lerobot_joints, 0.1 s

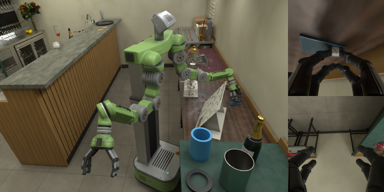R joints 89 13 74 47 51 -111 -69, 158 -814 372, 26 -66 -71, 93 38 0, 99, tips 19 -58 147, 18 58 147, -18 58 147, -18 -58 147. L joints 48 22 33 33 69 -101 -144, 561 502 35, 51 -35 -79, 56 83 0, 13, tips 18 13 147, 18 -16 146, -18 -7 147, -18 7 147. Torso joints 674. Base. Camera 592 -1113 1022, -46 71 -53, 86 50 -7
{"right_j1.pos": 88.8, "right_j2.pos": 13.2, "right_j3.pos": 73.7, "right_j4.pos": 47.5, "right_j5.pos": 50.7, "right_j6.pos": -111.2, "right_j7.pos": -68.7, "right_grip.pos": 79, "right_thumb_x.pos": 18.8, "right_thumb_y.pos": -57.8, "right_thumb_z.pos": 146.6, "right_index_x.pos": 18.4, "right_index_y.pos": 57.7, "right_index_z.pos": 147.1, "right_middle_x.pos": -18.4, "right_middle_y.pos": 58.0, "right_middle_z.pos": 146.9, "right_ring_x.pos": -18.4, "right_ring_y.pos": -58.4, "right_ring_z.pos": 146.9, "left_j1.pos": 48.0, "left_j2.pos": 22.4, "left_j3.pos": 33.2, "left_j4.pos": 32.7, "left_j5.pos": 69.0, "left_j6.pos": -101.0, "left_j7.pos": -143.6, "left_grip.pos": 10, "left_thumb_x.pos": 18.3, "left_thumb_y.pos": 13.0, "left_thumb_z.pos": 146.6, "left_index_x.pos": 18.4, "left_index_y.pos": -16.0, "left_index_z.pos": 146.2, "left_middle_x.pos": -18.4, "left_middle_y.pos": -6.6, "left_middle_z.pos": 146.7, "left_ring_x.pos": -18.4, "left_ring_y.pos": 6.5, "left_ring_z.pos": 146.8, "t1.pos": 673.8, "forward.pos": 0.0, "left.pos": 0.0, "turn_left.pos": 0.0}

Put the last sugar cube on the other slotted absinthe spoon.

{"right_j1.pos": 88.8, "right_j2.pos": 13.2, "right_j3.pos": 73.7, "right_j4.pos": 47.5, "right_j5.pos": 50.7, "right_j6.pos": -111.2, "right_j7.pos": -68.7, "right_grip.pos": 79, "right_thumb_x.pos": 18.7, "right_thumb_y.pos": -57.9, "right_thumb_z.pos": 146.6, "right_index_x.pos": 18.4, "right_index_y.pos": 58.0, "right_index_z.pos": 147.1, "right_middle_x.pos": -18.4, "right_middle_y.pos": 58.5, "right_middle_z.pos": 146.7, "right_ring_x.pos": -18.4, "right_ring_y.pos": -58.3, "right_ring_z.pos": 146.9, "left_j1.pos": 48.0, "left_j2.pos": 22.4, "left_j3.pos": 33.2, "left_j4.pos": 32.7, "left_j5.pos": 69.0, "left_j6.pos": -101.0, "left_j7.pos": -143.6, "left_grip.pos": 0, "left_thumb_x.pos": 18.3, "left_thumb_y.pos": 2.5, "left_thumb_z.pos": 142.9, "left_index_x.pos": 18.4, "left_index_y.pos": -1.3, "left_index_z.pos": 141.4, "left_middle_x.pos": -18.4, "left_middle_y.pos": 5.2, "left_middle_z.pos": 140.2, "left_ring_x.pos": -18.4, "left_ring_y.pos": -5.4, "left_ring_z.pos": 140.2, "t1.pos": 673.8, "forward.pos": 0.1, "left.pos": -0.1, "turn_left.pos": 0.0}
